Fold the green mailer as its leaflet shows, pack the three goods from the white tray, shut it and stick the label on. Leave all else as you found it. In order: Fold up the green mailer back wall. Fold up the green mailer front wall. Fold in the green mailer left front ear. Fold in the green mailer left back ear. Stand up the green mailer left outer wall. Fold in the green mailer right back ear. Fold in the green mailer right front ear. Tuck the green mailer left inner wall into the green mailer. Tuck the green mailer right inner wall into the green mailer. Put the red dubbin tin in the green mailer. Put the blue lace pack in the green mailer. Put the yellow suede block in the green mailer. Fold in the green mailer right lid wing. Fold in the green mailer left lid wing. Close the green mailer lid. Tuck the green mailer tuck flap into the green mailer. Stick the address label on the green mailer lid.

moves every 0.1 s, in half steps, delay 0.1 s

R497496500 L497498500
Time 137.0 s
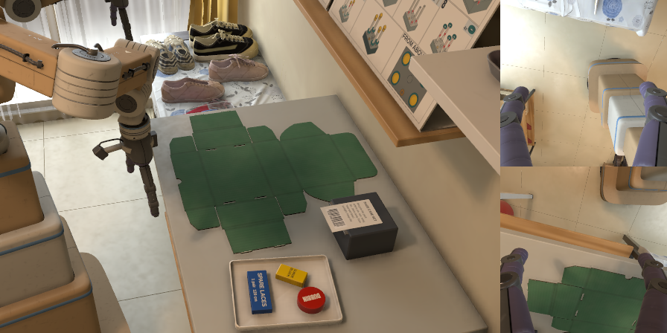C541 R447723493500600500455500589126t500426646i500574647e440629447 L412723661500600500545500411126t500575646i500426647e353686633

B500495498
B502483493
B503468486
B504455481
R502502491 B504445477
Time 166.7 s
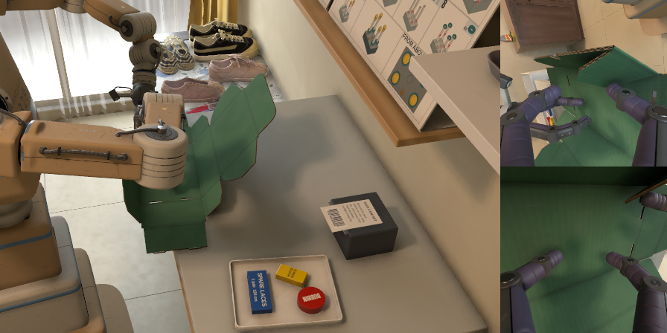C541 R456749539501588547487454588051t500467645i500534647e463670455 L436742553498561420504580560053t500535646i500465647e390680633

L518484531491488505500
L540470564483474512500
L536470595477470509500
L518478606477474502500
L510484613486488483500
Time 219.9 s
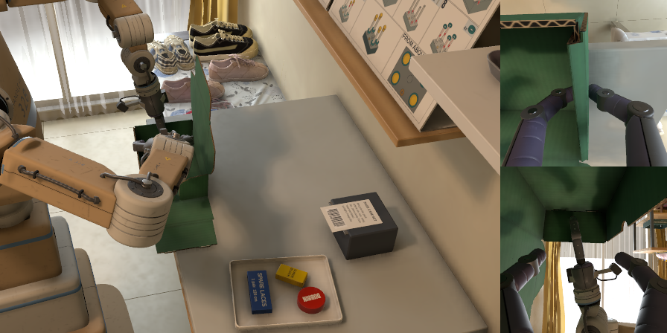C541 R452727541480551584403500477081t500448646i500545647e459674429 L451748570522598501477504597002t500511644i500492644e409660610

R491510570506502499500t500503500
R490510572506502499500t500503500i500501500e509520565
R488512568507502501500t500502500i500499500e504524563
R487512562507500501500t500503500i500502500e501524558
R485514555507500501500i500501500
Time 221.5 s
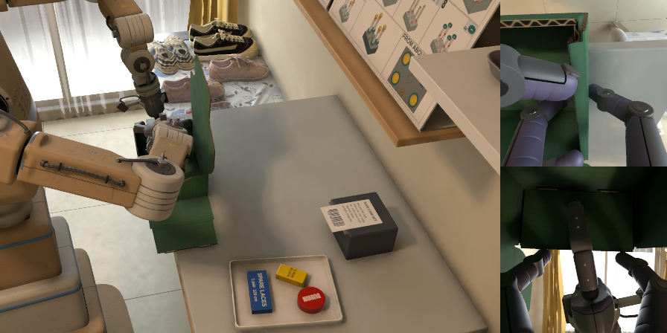C541 R449734566480544588402500478076t500454646i500546647e459685451 L451748570522598501477504597003t500511644i500492645e409660610

R497522497 Li500522488
R498528496 Lt500486493i500521489
R497532495496498499500
R497532495 Li500520489
R497532495 Lt500486494
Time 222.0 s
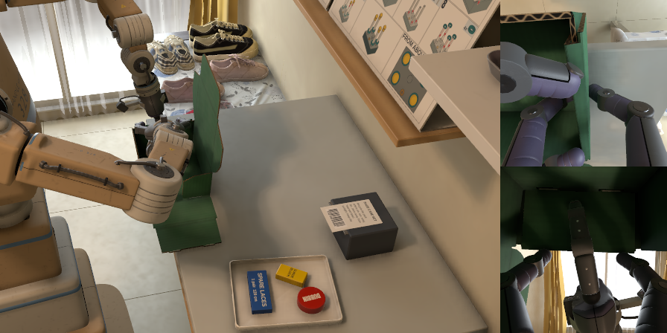C541 R449735566480541589402500478076t500454646i500547646e459686451 L451748570522598501477504597004t500512645i500492645e409660610

Rt500499500
Lt500487494
Ri500498501 Li500520490
Rt500499500
R497532495 Lt500488495i500518491
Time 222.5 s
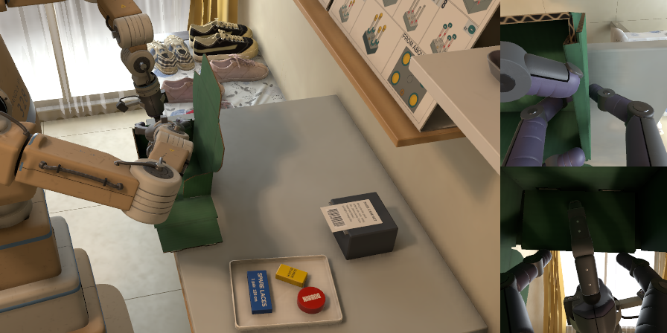C541 R449735566479541589403500478077t500454646i500547646e459686451 L451748570522598501477504597004t500512645i500492645e409660610

R497534495 Lt500490496i500515493
R497536495 Lt500491496i500513493
R497538495 Lt500492497i500512494
R497540495 Lt500493497i500511495
Ri500497501 Li500510495
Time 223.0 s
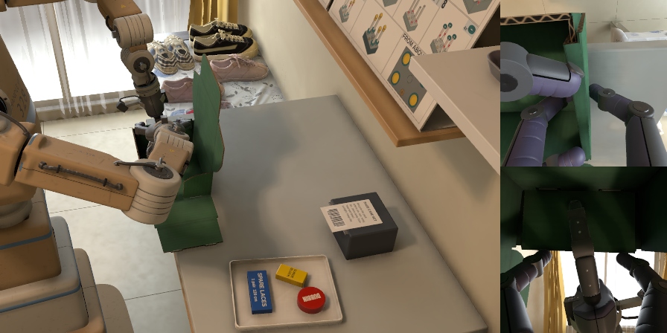C541 R449735566479540589403499478077t500454646i500547646e458687451 L451748570522598501477504597004t500512645i500491646e409660610

Rt500498501 Lt500494497i500509495
R497540495 Li500509496
Lt500494498i500508496
hold
hold
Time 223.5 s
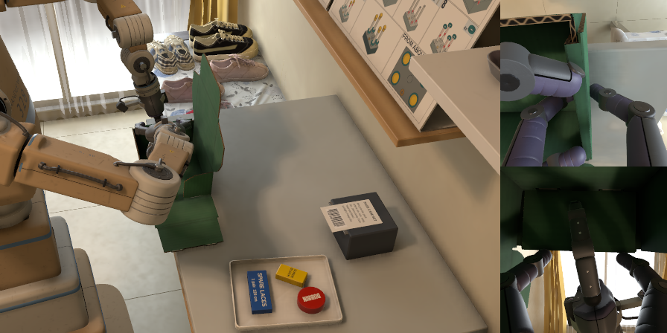C541 R449735566479540589403499478076t500454646i500547646e458687451 L451748570522598501477504597005t500513645i500492645e409660610

Ri500496501
R497542495 Li500507497
L499500502
R497544495 L499504502
R497546495t500497500 L499506502
